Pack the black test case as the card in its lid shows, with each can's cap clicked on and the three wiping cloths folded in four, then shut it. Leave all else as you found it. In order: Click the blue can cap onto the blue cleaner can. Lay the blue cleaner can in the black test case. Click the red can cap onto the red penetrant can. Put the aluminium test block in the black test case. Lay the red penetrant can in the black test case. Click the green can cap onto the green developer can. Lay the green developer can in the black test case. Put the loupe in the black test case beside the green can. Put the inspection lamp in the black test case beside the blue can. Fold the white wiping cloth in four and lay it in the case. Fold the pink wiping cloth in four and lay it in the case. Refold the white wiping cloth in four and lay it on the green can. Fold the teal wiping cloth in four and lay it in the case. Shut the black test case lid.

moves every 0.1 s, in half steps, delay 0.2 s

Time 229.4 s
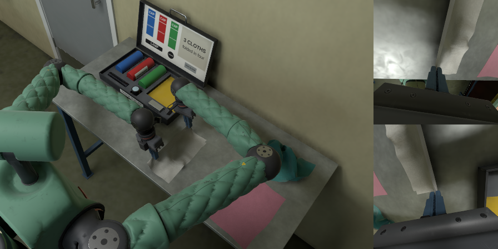C552 R513819493521596482426528561002e567741399 L477819449522596482574472440002e359776527

R481522518 L476524512496502498500
R485518514500500497500 L480518508
R490512510500500497500 L484512504
L490506498
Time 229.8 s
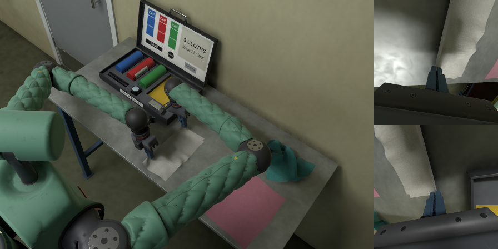C552 R508825497523595481426530561002e563744404 L473825453524595480573469440002e350777526

R500500503
hold
hold
R501498501501498499524 L496498496499500501524
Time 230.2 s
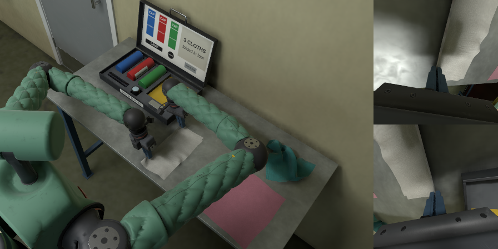C552 R507826498524595480427531560002e562744406 L471826454524595480573469440002e349777525

hold
R501498499501500499500
R500500497 L499498496500500500500
hold
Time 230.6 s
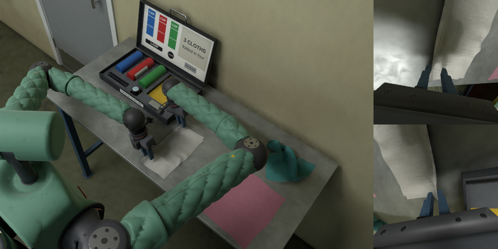C552 R507826498524595480426531560026e562744406 L471826454524595480574469440026e348777525

hold
R499496499
R494496500 L496496501
R490492504 L491494505
R486484508 L487484510
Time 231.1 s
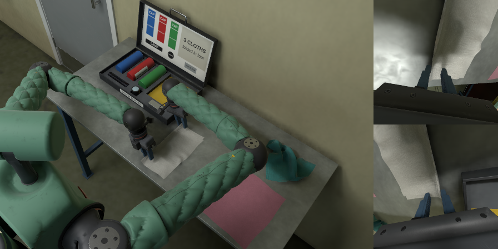C552 R507826498524595481427531560026e561744406 L471826454524595480574469440026e348777525

R487472510 L486472508
R489462505e490484512 L489462505
R491458503e493482510 L493458504
R494458500e493484510 L497460500e500478508
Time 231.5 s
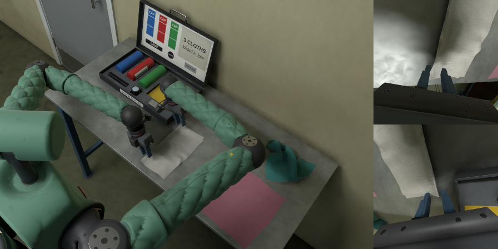C552 R504823500525595481427531560026e560742408 L468822456524595480574469440026e344774526

R499466499 L499468499
R501476499 L501476499
hold
hold
